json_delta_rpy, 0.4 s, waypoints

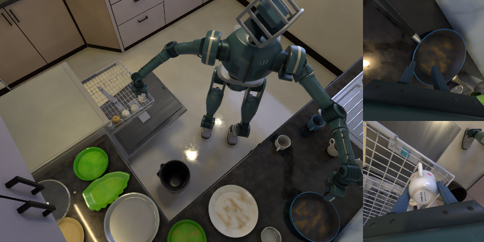R 162 -645 687, 4 3 -100, -14 99 2, 65. L 620 498 970, 28 6 -96, 95 -13 27, 40. Base. Camera 963 -141 2158, -42 -11 -90, -25 97 0

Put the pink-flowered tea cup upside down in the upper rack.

{"right": {"position": {"x": 6.2, "y": 3.8, "z": -13.7}, "rotation": {"roll": -0.3, "pitch": 0.1, "yaw": 0.0}, "grip": 0.50}, "left": {"position": {"x": -0.2, "y": -0.3, "z": -0.5}}, "base": {"forward": 0.5, "left": -0.3, "turn_left": 0.0}}
